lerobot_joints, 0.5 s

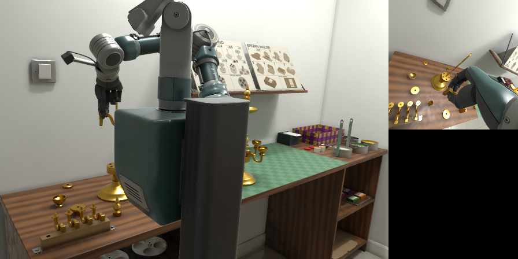R joints 138 20 -96 119 99 -100 121, 399 17 367, 8 -1 -100, 88 -47 7, 7, tips 15 36 123, 23 59 125, 6 58 125, -10 43 56, -22 42 51. Torso joints 678. Base. Camera -524 414 534, 75 -63 -21, -63 -77 5
{"j1.pos": 137.9, "j2.pos": 19.6, "j3.pos": -96.1, "j4.pos": 119.1, "j5.pos": 99.0, "j6.pos": -99.9, "j7.pos": 121.0, "grip.pos": 8, "thumb_x.pos": 14.8, "thumb_y.pos": 36.4, "thumb_z.pos": 123.4, "index_x.pos": 22.7, "index_y.pos": 59.2, "index_z.pos": 124.8, "middle_x.pos": 6.4, "middle_y.pos": 58.1, "middle_z.pos": 124.7, "ring_x.pos": -10.0, "ring_y.pos": 43.3, "ring_z.pos": 55.8, "little_x.pos": -21.7, "little_y.pos": 42.0, "little_z.pos": 51.1, "t1.pos": 677.9, "forward.pos": 0.0, "left.pos": 0.0, "turn_left.pos": 0.0}

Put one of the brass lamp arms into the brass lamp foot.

{"j1.pos": 135.8, "j2.pos": 18.9, "j3.pos": -110.0, "j4.pos": 115.5, "j5.pos": 99.2, "j6.pos": -100.6, "j7.pos": 134.2, "grip.pos": 0, "thumb_x.pos": 15.9, "thumb_y.pos": 53.4, "thumb_z.pos": 117.1, "index_x.pos": 22.7, "index_y.pos": 52.2, "index_z.pos": 122.7, "middle_x.pos": 5.5, "middle_y.pos": 48.6, "middle_z.pos": 120.1, "ring_x.pos": -10.1, "ring_y.pos": 43.6, "ring_z.pos": 55.6, "little_x.pos": -21.0, "little_y.pos": 41.1, "little_z.pos": 51.9, "t1.pos": 678.8, "forward.pos": 0.0, "left.pos": -0.1, "turn_left.pos": 0.0}
